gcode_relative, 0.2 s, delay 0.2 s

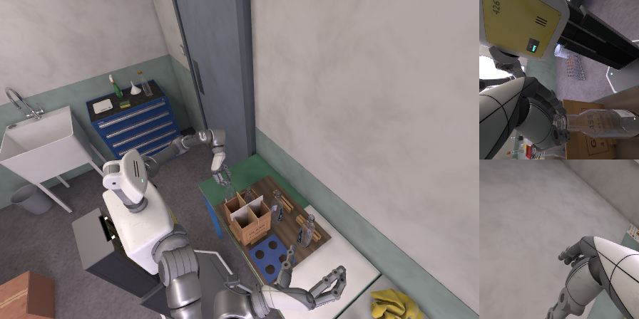R 341 -521 578, 98 21 1, 20 -94 27, 104, tips 9 -10 133, 25 112 135, 7 113 135, -11 113 131. L 441 42 261, 21 -48 -85, 91 40 0, 25, tips 15 -30 134, 25 -71 136, 7 -71 135, -12 -65 131. Base. Camera 126 -576 1135, 38 57 -73, 78 -62 -8

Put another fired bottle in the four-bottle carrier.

T2 G91 G1 X0.1 Y0.2 Z43.7 A0.1 B0.1 C-1.1 S9.6
T2 M100 (thumb) 0.5 -4.2 -2.9
T2 M100 (index) -0.4 2.7 -1.9
T2 M100 (middle) -0.7 1.7 -1.2
